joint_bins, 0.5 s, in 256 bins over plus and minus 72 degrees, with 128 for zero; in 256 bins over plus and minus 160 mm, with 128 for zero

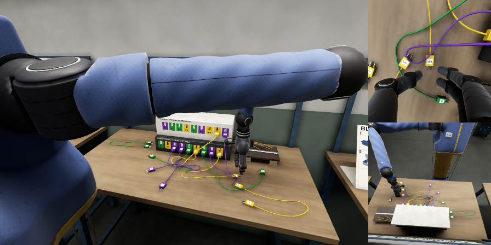R joints 100 68 -122 101 -66 -3 112, 681 -578 67, 4 -3 -100, 99 17 3, 33, tips 0 -29 177, 15 28 178, -15 27 178. Torso joints 814. Base. Camera -222 -562 667, 88 27 -38, 29 -96 -2

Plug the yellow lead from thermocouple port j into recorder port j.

127 128 128 126 129 128 126 55 128 128 128 128 128 128 128 128 128 128 128 128 128
